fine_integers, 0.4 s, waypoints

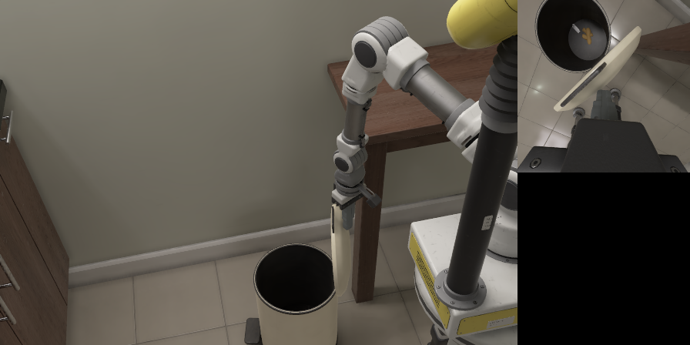R 365 210 584, 0 0 -100, 44 -90 0, 0. Camera -673 540 1864, 71 -8 -70, -18 -98 -7
36516,20979,58358,30602,7038,26,0

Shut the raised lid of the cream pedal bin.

38425,28481,57629,30615,7059,52,39
